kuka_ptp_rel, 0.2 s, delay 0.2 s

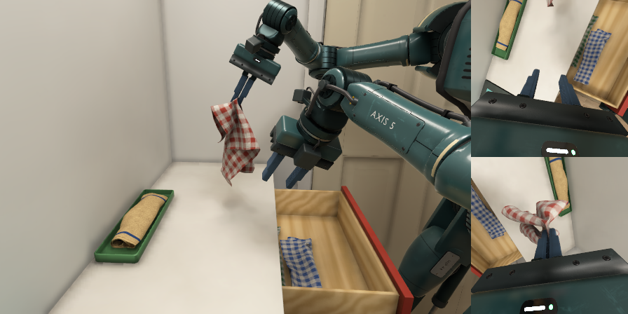R joints 78 25 -64 94 55 -98 -31, 567 -103 1091, 46 -1 -89, 89 -2 46, 2. L joints 52 45 -60 120 54 -73 -16, 463 100 977, 42 -37 -83, -91 -21 -37, 40. Torso joints 447. Base. Camera 481 665 1208, 11 -94 -32, -99 -11 0

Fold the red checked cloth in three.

R: GRIP(0.0)
L: PTP_REL {A1 0.63, A2 -1.87, A3 2.77, A4 -5.90, A5 7.09, A6 3.63, A7 -4.51}
